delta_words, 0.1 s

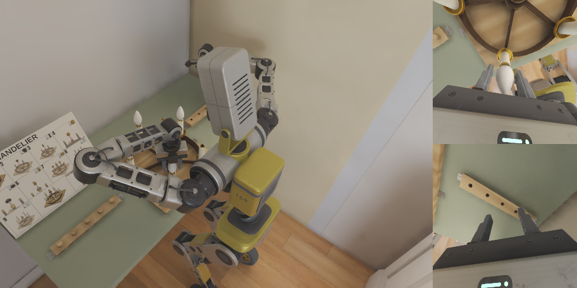R 18 993 1290, 0 100 0, -13 0 99, 56. L -92 964 743, 0 100 0, 97 0 25, 46. Base. Camera 1147, 6 74 67, 100 -8 0

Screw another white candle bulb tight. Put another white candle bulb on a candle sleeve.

R right 37 away 35 ccw 14 L right 0 ccw 27 B500500500
